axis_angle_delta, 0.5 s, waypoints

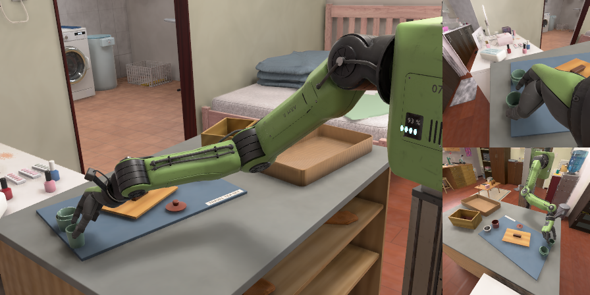R 521 -618 61, 61 -16 -78, -25 -97 0, 35, tips 15 12 125, 15 80 125, 6 44 74, -10 40 66. Base. Camera 753 397 608, -51 -79 -35, -83 56 -5

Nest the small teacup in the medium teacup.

position: 0.0 0.1 -0.2; rotation: 0.00 -0.20 0.98 0.3; gripper: 2.7; thumb: 0.0 0.7 0.0; index: 0.0 -0.8 0.0; middle: 0.0 0.0 0.1; ring: 0.0 0.0 0.1
base: 0.0 0.0 0.0
